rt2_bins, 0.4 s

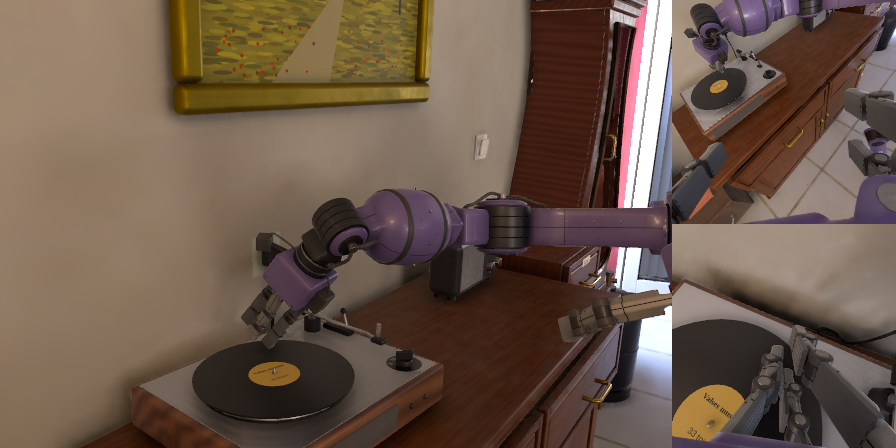R 871 -337 131, 48 -39 -79, -63 -77 0, 4. L 555 159 327, 4 -81 -58, -100 -5 0, 128. Camera 930 636 551, -18 -95 -24, -98 19 2

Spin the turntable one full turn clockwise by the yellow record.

0 80 155 127 128 128 128 241 128 128 128 128 128 128 0
